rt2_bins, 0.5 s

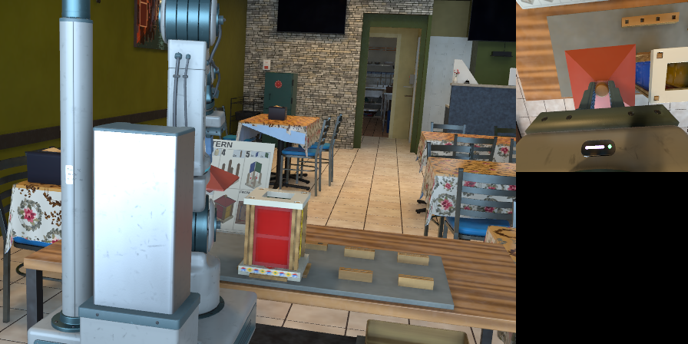R 409 71 273, 26 0 -96, -1 -100 -1, 23. Base. Camera -994 -339 504, 97 18 -17, 20 -98 5

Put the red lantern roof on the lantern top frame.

0 126 44 144 128 128 128 219 128 128 128
